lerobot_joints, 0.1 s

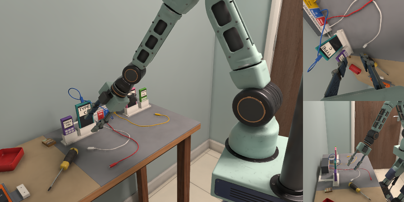R joints 10 22 15 125 -12 -8 121, 597 68 122, 65 16 -74, -74 32 -59, 50. Torso joints 325. Camera -30 671 574, 47 -78 -41, -87 -49 -4
{"j1.pos": 9.8, "j2.pos": 22.1, "j3.pos": 15.4, "j4.pos": 124.9, "j5.pos": -12.4, "j6.pos": -7.9, "j7.pos": 120.8, "grip.pos": 36, "t1.pos": 325.2}

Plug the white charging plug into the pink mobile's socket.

{"j1.pos": 22.6, "j2.pos": 27.1, "j3.pos": 28.5, "j4.pos": 123.3, "j5.pos": -9.3, "j6.pos": -5.5, "j7.pos": 131.2, "grip.pos": 36, "t1.pos": 325.2}
